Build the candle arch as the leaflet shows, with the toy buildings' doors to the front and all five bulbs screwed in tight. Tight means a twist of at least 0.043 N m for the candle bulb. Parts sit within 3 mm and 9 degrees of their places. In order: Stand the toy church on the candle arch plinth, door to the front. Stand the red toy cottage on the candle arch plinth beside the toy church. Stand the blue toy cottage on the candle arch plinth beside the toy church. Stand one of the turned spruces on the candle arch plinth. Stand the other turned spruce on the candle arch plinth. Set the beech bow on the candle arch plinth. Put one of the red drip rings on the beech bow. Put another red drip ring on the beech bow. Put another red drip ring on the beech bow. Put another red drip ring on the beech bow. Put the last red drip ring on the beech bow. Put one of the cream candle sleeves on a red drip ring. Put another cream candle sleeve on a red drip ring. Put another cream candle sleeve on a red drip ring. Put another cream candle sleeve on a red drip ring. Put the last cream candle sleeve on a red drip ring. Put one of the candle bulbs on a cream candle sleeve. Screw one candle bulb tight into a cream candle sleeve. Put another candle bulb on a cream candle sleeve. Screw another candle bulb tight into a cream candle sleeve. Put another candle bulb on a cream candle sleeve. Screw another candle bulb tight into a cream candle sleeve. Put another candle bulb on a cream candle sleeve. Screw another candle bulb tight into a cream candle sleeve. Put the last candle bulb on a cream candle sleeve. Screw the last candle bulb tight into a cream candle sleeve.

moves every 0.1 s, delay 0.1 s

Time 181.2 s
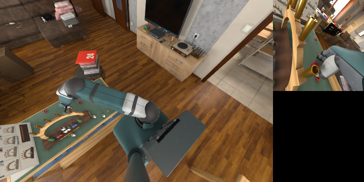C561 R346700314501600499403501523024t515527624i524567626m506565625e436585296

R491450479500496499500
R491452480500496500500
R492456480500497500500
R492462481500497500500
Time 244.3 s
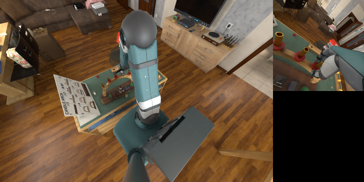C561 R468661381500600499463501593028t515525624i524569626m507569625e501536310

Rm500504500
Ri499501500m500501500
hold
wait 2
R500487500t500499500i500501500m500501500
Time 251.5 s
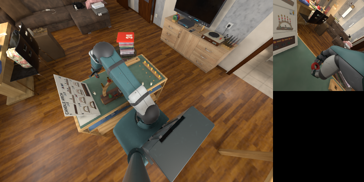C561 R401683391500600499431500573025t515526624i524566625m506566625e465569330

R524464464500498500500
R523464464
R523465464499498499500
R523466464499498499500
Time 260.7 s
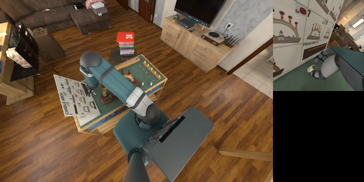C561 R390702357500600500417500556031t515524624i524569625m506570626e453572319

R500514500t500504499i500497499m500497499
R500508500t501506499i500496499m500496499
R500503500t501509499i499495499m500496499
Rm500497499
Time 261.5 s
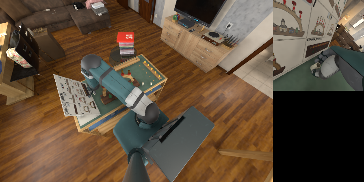C561 R390707357500600500417500556025t515527624i524567625m506567625e451577321

Ri500501500m500495500
Rm500495500
Rm500495500
Rm500495500
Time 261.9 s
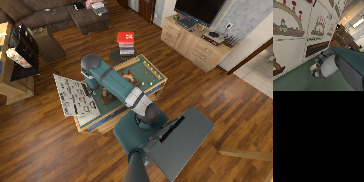C561 R390707357500600500417500556023t515526625i524568625m506560625e451577321

Rm500495500
Rm500495500
Rm500495500
Rt500504499m500499499
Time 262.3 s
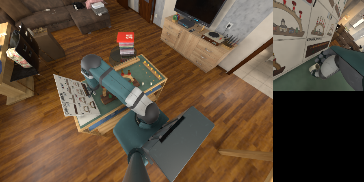C561 R390707357500600500417500556021t515526625i524569625m507555626e451577321

Rt500508498i500498499m500499498
Ri500498500
Rt500505499m500497499
Rt500503500
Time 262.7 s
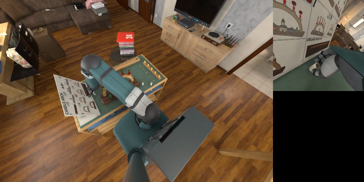C561 R390707357500600500417500556016t516530624i524567625m507555625e451577321

Rt500502500i500499500
Rt500503500i500498500m499498500
Rt500502501i500496500m500498501
Rt500502501i500496500
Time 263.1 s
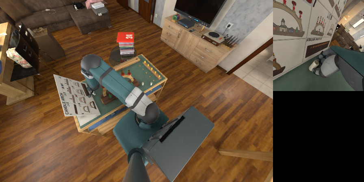C561 R390707357500600500417500556010t516534624i524566625m506552625e451577321

Rt500499500i500501500m500501500
R500500500500500500500t500501500i500501500m500501500
hold
Rt500499500i500501500m500501500
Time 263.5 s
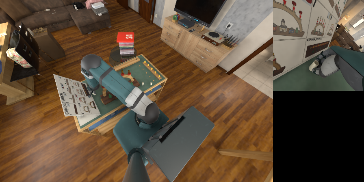C561 R390707357500600500417500556010t515533624i524565625m506552625e451577321

Rt500496500i500503500m500503500
Rt500494500i500505500m500507500
R500500499t500492500i500506500m500517500
R500500498i500502500
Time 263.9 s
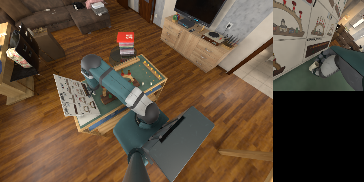C561 R390707357500600500417500556019t515529624i524569625m506557625e451577321

R500500497i500499500
R500500497
Ri500499500
hold
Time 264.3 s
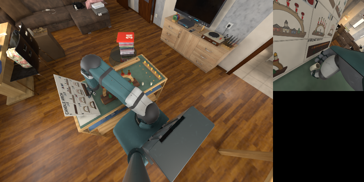C561 R390707356500600500417500556030t515525624i524569625m506569625e451577320

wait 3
Rt500505500i500495500m500495500
hold
Rt500505500i500495500m500495500
Rt500504500i500495500m500495500
Rt500504500i500495500m500495500
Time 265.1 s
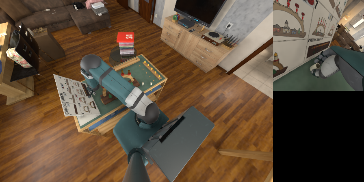C561 R390707356500600500417500556021t515529624i524564625m506565625e450577320

Rt500504500i500495500m500495500
Rt500502500i500494500m500495500
Rt500502499i500498499m500499499
Rt500507498i499498499m500499499
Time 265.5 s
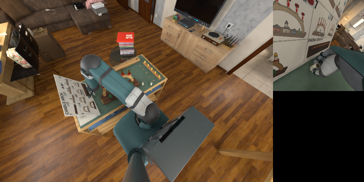C561 R390707356500600500417500556014t515531625i524560626m506560626e450577320

Rt501512496i499497498m500498498
Rm500496498
Ri499494498m500495498
Rt501509498
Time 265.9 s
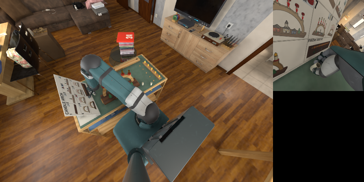C561 R390707356500600500417500556012t515533624i524560625m507560625e450577320

hold
Rm499495498
R501498500
R504490500
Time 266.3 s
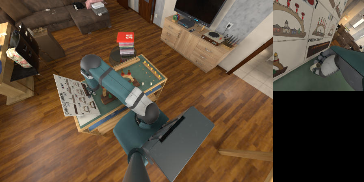C561 R390707356500600500417500556012t515533624i524559625m507560625e450577320

R508480500
R514470499500501500500
R520463498500502501500
R524456498500503501500
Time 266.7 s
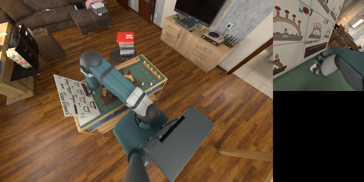C561 R393700356500600500417500556012t515533624i524559625m506560625e454570319

R527452498500503500500
R528450498500503500500
R528450499500504500500
R528450499499504500500
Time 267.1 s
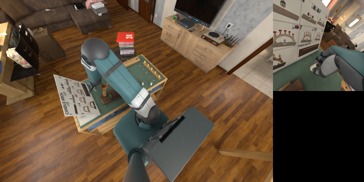C561 R404681355498600501420498560012t515533624i524559625m506560625e466553313

R528450499500504500500
R527453499500504500500
R525458499500504500500
R523466499
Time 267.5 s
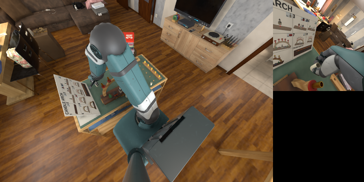C561 R415661354497600501423497564012t515533624i524559625m506560625e482539304

R521474499500503499500
R519485499499503500500
R516495500499503500500
R510506500
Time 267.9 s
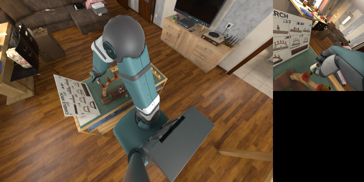C561 R423650353497600501426497568012t515533624i524559625m506560625e493533296

R504510501
R501508501500500500500
hold
R501500500
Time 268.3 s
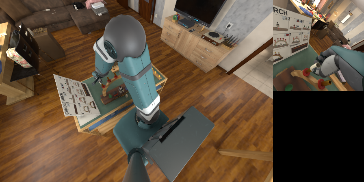C561 R426652353497600501427497569012t515533624i524559625m506560625e493534297

hold
hold
R500500500
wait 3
R500500500499500499500
R500500501499499498500
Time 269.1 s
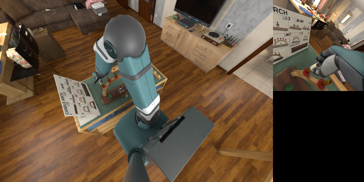C561 R426653353497600501427497569012t515533624i524559625m506560625e493534297

R500503501499499498500
R500505500
R500506500
R500505500
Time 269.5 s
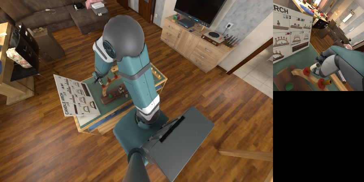C561 R426654353500600500427500568012t515533624i524559625m506560625e492534298

R500506500
R500506500
R500506500
R500506500
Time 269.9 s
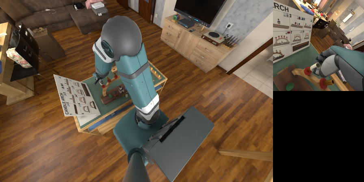C561 R426656353499600500427500568012t515533624i524559625m506560625e491535299

R500506500
R500506500
R501506500
R501506500
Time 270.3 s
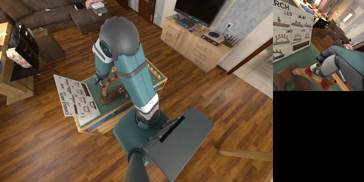C561 R426658353499600500427500568012t515533624i524559625m506560625e489536301

R500505500
R500505500
R500506500
R500506500
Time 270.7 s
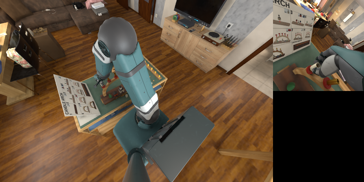C561 R426661353499600500427500568012t515533624i524559625m506560625e488537302

R500506500
R500505500
hold
R500501500
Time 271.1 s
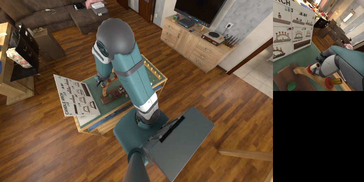C561 R426663353499600500427500568012t515533624i524559625m506560625e486538303

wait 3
Rt501507498i499496499m500497499
Rt500502500i500499500m500499500
Rt500499500i500501500m500501500
Rt500497500i500503500m500503500
hold
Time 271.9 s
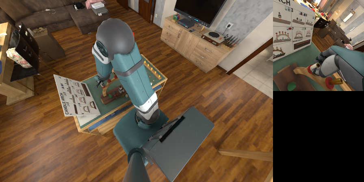C561 R426663353499600500427500568014t515531625i524561626m506561625e486538303

Rm500502500
Ri500502500
Rm500501500
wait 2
R500487500t500496500i500504500m500505500
R501475500
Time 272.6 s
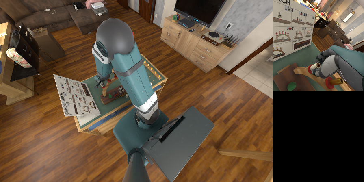C561 R426664353499600500427500568019t515530624i524564625m506564625e486538304

R502469500
R505471501500501500500
R512474504500502499500
R523475506501503499500
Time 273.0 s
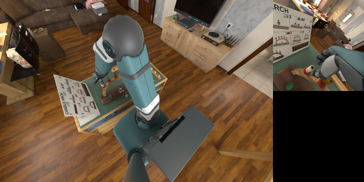C561 R427653353499600500427500569027t515526624i524568625m506568625e493534297

R535475509501505499500
R543475511502507498500
R548478513502508498500
R549481514502508497500
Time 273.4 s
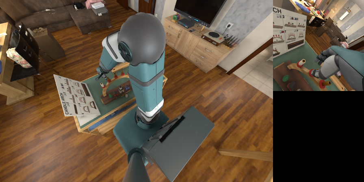C561 R439642356501600501432499573027t515526624i524568625m506568625e504530289

R545486513501508497500
R540490512501507497500
R537498511501507498500
R538505511501507498500
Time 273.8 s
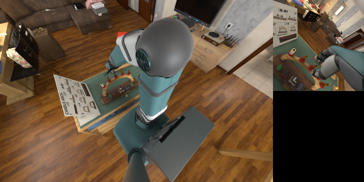C561 R457636361504600503440500580027t515526624i524568625m506568625e513529280

R544512512501509497500
R550516514502510497500
R553521515502511497500
R554524515501512497500
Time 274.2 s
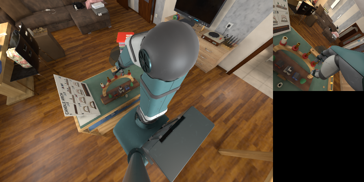C561 R473640365507600504450500587027t515526624i524568625m506568625e514529279

R554526515501512496500
R554526515501511496500
R552526514502511496500
R548525513502510497500
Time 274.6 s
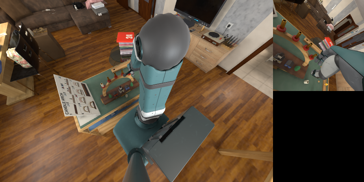C561 R494650371512599504465501594027t515526624i524568625m506568625e512529288

R542521510501509497500
R535517508501507497500
R528514506501505498500
R520510504500504498500
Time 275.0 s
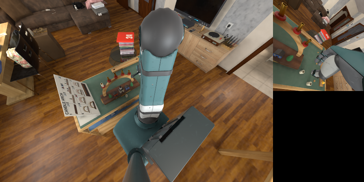C561 R510659375515599503477500597027t515526624i524568625m506568625e514531299

R512505502500502499500
hold
R502500500
hold
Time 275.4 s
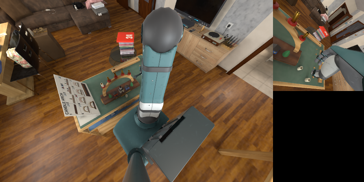C561 R515661376517599503480500598027t515526624i524568625m506568625e515532302

hold
hold
R500498500
R500492500e500492500
R500484500e500483501
